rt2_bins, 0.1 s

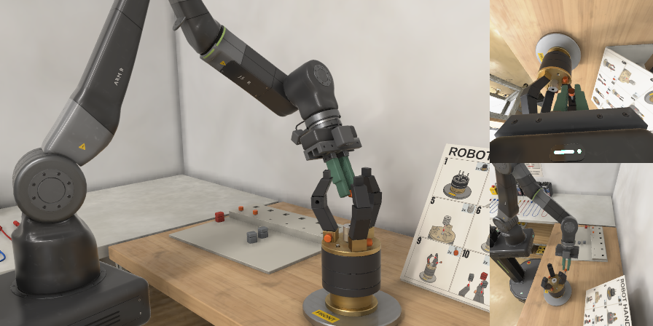R 470 -356 209, -12 -46 -88, 98 -17 -5, 13. Base. Camera -393 -896 466, 72 67 -19, 67 -74 -4

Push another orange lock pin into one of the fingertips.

0 128 126 130 128 128 128 255 128 128 128
